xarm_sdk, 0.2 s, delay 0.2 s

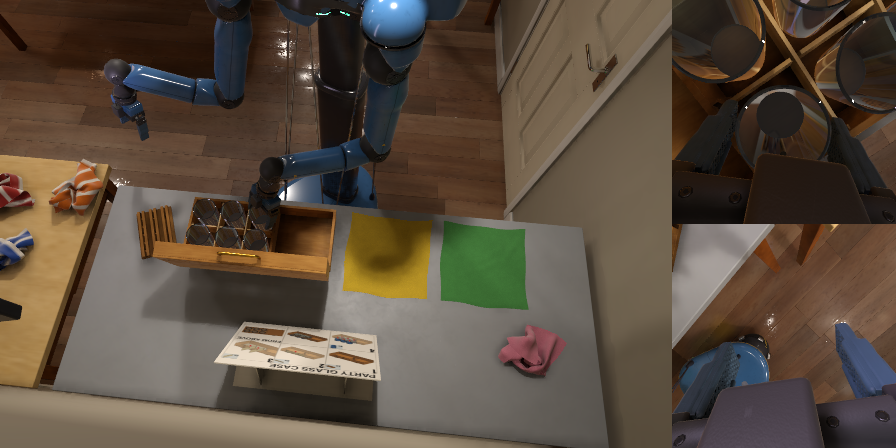R 325 -550 1001, 24 -6 -97, -24 -97 0, 93. L 377 -44 905, 34 -14 -93, -39 -92 0, 85. Base. Camera 797 452 2255, -35 -18 -92, -46 89 0
right.set_servo_cartesian([324.9, -550.3, 1001.3, -179.9, -14.1, -13.7])
right.set_gripper_position(845)
left.set_servo_cartesian([377.1, -44.1, 905.0, -180.0, -21.4, -22.8])
left.set_gripper_position(765)
base.move(0.0, 0.0, 0.0)

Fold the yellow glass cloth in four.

right.set_servo_cartesian([325.0, -550.3, 1001.4, -179.9, -14.1, -13.7])
left.set_servo_cartesian([372.5, -42.2, 918.7, -180.0, -21.3, -22.8])
base.move(0.0, 0.1, 0.0)
